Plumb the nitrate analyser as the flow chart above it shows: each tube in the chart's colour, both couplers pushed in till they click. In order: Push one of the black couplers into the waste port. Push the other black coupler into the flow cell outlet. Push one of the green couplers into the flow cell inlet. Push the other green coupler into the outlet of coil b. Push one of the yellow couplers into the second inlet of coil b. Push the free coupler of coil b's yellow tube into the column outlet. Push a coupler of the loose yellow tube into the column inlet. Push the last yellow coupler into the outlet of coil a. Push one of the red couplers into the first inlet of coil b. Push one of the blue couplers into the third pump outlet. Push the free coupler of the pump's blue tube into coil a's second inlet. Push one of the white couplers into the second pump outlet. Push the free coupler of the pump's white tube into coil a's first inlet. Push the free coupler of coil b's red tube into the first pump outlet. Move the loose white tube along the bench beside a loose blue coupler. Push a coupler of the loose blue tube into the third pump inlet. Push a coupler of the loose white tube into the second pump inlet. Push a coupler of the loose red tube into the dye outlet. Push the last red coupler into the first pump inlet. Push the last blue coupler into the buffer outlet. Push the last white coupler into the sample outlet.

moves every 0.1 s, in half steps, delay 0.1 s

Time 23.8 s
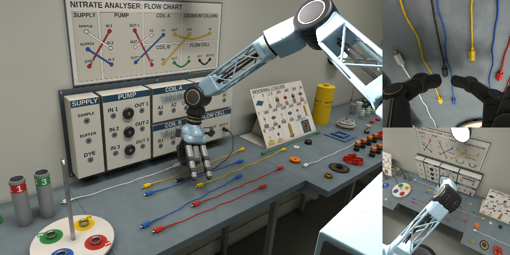C522 R497650521487598487544494410016t500479657i530625656m500519660r470625657e590513489

R495520504
R494534505502502499500
R493544508
R492550506
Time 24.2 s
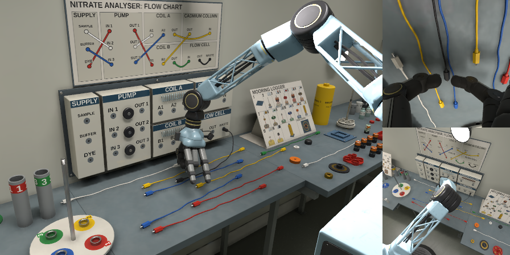C522 R496656522487598488543494410016t500479657i530625656m500519660r470625657e588517491

R494546505
R497534503
R500520500
hold
